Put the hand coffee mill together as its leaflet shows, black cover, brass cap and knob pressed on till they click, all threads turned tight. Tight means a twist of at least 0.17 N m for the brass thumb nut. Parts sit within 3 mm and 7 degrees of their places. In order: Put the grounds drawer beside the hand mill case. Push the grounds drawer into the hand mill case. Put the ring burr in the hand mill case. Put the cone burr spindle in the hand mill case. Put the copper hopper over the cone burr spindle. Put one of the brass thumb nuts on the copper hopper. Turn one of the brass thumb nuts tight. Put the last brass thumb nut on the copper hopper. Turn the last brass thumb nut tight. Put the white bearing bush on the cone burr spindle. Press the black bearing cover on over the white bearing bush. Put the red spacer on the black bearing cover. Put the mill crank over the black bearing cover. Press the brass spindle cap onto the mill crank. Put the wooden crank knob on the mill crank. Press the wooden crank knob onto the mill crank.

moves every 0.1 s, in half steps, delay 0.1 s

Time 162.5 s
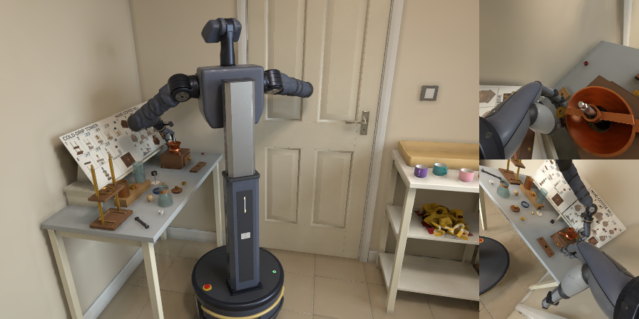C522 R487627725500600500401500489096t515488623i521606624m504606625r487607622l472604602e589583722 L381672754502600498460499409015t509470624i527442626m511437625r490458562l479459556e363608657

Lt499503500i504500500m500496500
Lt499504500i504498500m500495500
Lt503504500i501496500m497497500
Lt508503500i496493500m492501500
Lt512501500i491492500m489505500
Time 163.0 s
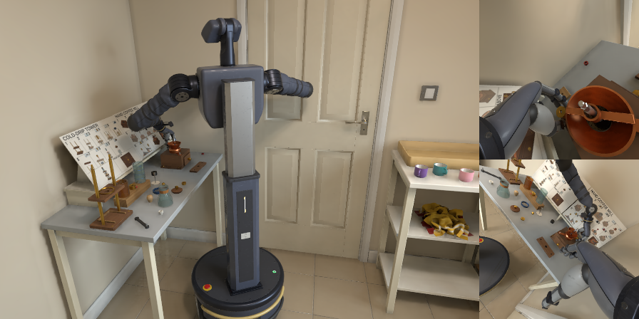C522 R487627725500600500401500489096t515488623i521606624m504606625r487607622l472604602e589583722 L381672755502600498459499409023t509474624i531440626m510432625r490458562l479459556e363608657

Lt512499500i491493500m491506500
Lt506495500i493499500m496506500
Lt501490499i496506499m501507499
Lt498486497i498510498m504509497
Lt494488497i499510498m504506498
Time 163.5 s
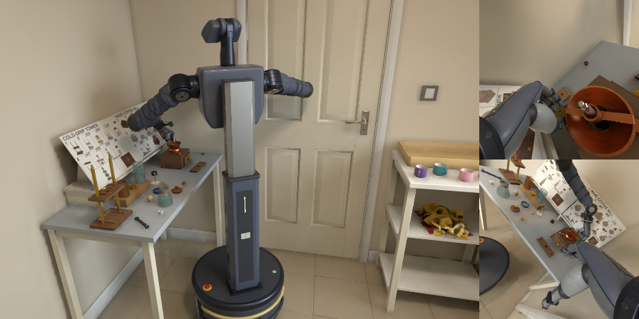C522 R487627725500600500401500489096t515488623i521606624m504606625r487607622l472604602e589583722 L381672754502600498459499409016t521470624i520436625m501441624r490458562l479459556e363608657

L500500500i500510498
Li501510498m502503499
Lt495488496i502510497m502503498
Lt495487496i502510497m503503498
Lt495487496i502511497m504503497
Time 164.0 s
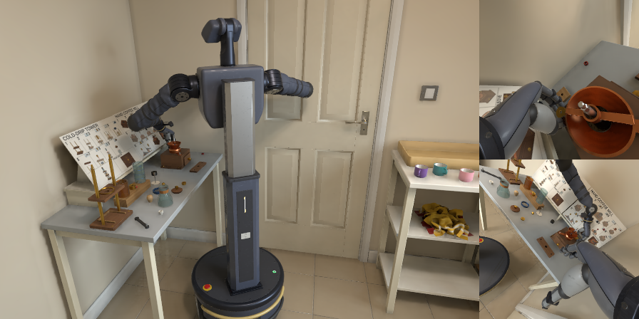C522 R487627725500600500401500489096t515488623i521606624m504606625r487607622l472604602e589583722 L381672755502600498460499409016t516470624i522438626m504440625r490458562l479459556e363608657

Lt495486497i501511498m504504498
Li500511498m504504498
Lt498485496i499511497
Lt498499500i502503500m502499500
Lt499502500i504500500m500497500
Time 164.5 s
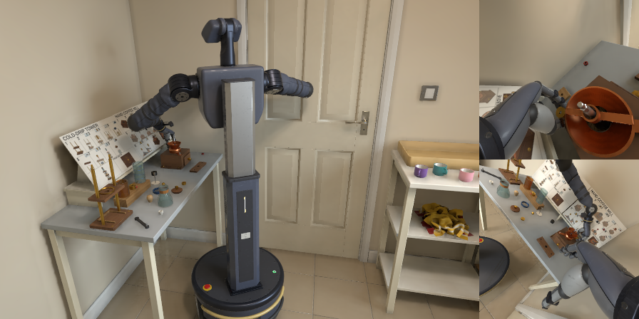C522 R487626725500600500401500489096t515488623i521606624m504606625r487607622l472604602e589583722 L381672754502600498459499409015t508470624i527444626m512436625r490458562l479459556e363608657

Lt499504500i504498500m500495500
Lt501503500i502497500m498497500
Lt506503500i498494500m494499500
Lt511501500i493492500m490503500
Lt513500500i491492500m489506500
